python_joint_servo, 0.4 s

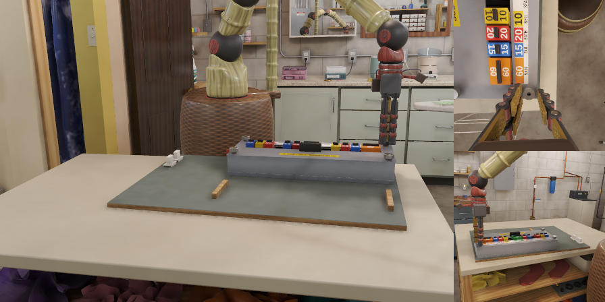R joints -34 31 32 65 0 52 144, 608 383 103, 0 0 -100, -94 34 0, 29. Torso joints 277. Camera 1852 -234 410, -96 12 -25, 13 99 -3
arm.servo_j([-0.585, 0.539, 0.555, 1.136, 0.000, 0.902, 2.507])
arm.gripper.move(0.029)
torso.move(0.277)

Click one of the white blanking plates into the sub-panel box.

arm.servo_j([-0.498, 0.370, 0.610, 1.298, 0.011, 0.859, 2.340])
arm.gripper.move(0.026)
